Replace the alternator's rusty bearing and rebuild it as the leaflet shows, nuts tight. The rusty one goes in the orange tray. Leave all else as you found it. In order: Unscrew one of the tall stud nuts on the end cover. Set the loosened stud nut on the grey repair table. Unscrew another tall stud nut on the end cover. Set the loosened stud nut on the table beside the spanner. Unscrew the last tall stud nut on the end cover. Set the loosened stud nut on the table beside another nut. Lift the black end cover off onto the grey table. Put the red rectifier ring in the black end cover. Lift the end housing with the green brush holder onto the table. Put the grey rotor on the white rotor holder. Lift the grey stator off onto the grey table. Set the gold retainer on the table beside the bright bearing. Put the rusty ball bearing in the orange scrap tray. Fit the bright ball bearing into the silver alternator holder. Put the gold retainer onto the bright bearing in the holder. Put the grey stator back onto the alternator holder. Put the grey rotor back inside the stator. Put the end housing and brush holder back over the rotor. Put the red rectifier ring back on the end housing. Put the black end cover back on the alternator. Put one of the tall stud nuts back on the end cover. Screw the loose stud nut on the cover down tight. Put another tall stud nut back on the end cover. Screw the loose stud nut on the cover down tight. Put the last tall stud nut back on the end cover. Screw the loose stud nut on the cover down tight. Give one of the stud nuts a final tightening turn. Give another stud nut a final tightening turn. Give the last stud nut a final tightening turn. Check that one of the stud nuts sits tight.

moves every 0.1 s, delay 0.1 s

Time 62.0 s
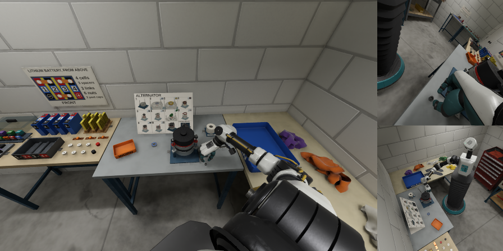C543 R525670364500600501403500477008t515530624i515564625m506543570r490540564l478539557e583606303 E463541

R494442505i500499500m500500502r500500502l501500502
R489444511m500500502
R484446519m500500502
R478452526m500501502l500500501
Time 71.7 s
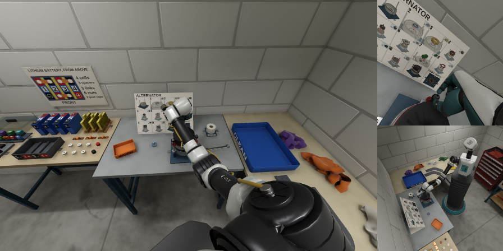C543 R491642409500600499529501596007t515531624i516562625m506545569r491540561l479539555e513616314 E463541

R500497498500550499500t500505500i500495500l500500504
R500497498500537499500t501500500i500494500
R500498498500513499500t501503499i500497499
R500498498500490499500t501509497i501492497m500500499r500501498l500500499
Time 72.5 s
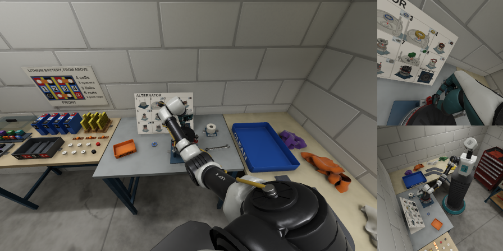C543 R491642409501600499519501598001t515534624i517557625m506544571r491540563l479539556e515617314 E463541

R499498499500440501500m500500497
R499498499500440501500m500500497r500500497l500500498
R499498499500442501500
R499498499500445501500t502514496m500500497r499500497l500501498
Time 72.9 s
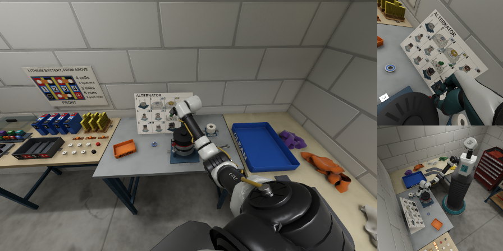C543 R491642409501600500441501581001t514534624i517557625m506544567r491540559l479539554e530615318 E463541

R500497499500448501500
R500498499500450501500i501487495m500500497r500501498l500501498
Rt501507498i500493498m500500499r500501500l501500500
R500498499500506501500t499500500i500499500m500500502r500500501l500499501
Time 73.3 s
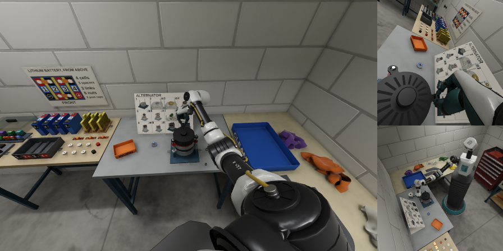C543 R490642409501600500405501532001t515534624i517557625m506544564r490540557l479540552e530604327 E463541

R500498499500535500500t499498500i500502500m500500502l500499501
R500498498500548500500t499497500i500503500
R500498498500552500500
R500498498500556500500
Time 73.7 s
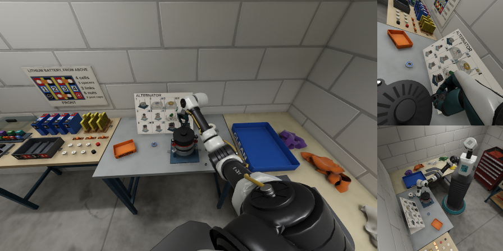C543 R491641409501600500438501578006t514531624i517560626m506544566r490540558l478539553e531615319 E463541

R500498498500559500500t500501500i500501500
R500498498501560500500
R500499498501560499500t500501500i499502500m500500502r500500503l500500503
R500498498500560499500t501500500r500500504
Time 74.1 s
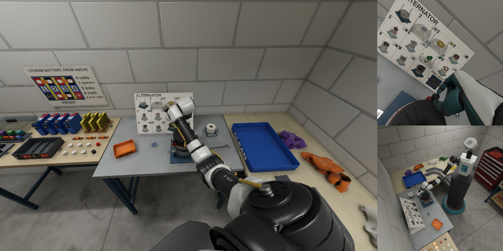C543 R491641409500600500515500599006t514532624i517561626m506544567r490540559l478539553e516618313 E463541

R499498498500557499500m500500502r500499503
R499498498500546499500t501499500m500500502r500500502l501500502
R500498498500532499500i499500500m500500502r500500502
R501497498500518499500m500500502r500500502l500500502
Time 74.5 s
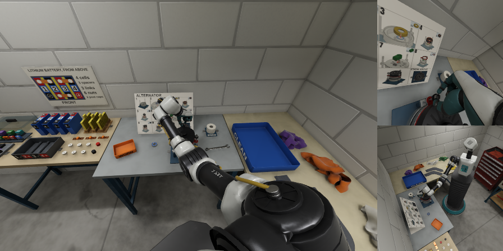C543 R491642409500600500572500570007t515531624i516563626m506544569r490540563l479539557e503608317 E463541

Rm500500502r500500502l500500502
Rm500500502
Rm500500502r500501501l500500502
Rt500503500i500496500m500500503r500501501
Rt500505500i501494500
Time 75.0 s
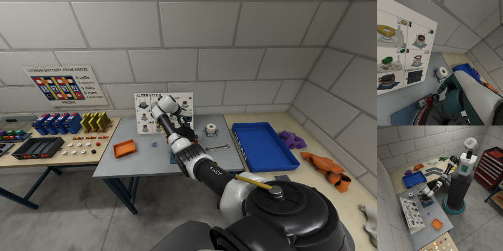C543 R491641409500600500576500565007t515531624i515563626m506544572r490540565l478539559e502606318 E463541

R500499499500499500500t500505500i501494500l501500500
Rt500501500i501493500
R500499498500498500500t501505498i501495498
R500499498500492500500t501510497i501490496m500500498r500500498l500500498
